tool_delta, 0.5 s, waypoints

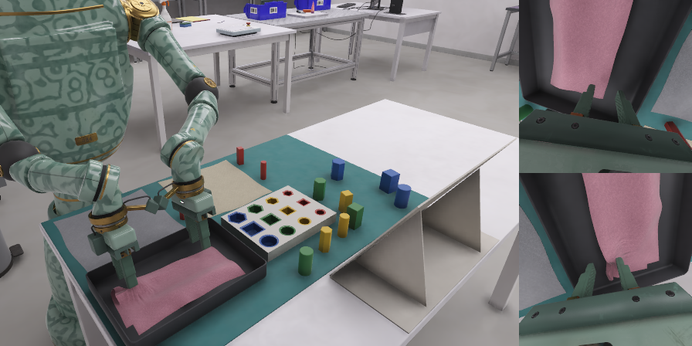R -266 580 592, 14 98 -15, 65 -20 -73, 38. L -132 578 709, 13 98 -16, -65 21 73, 38. Base. Camera 1367, 1 49 87, 100 -1 0

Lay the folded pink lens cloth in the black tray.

R500501499500501500500 L500500500501499500500 B500500500
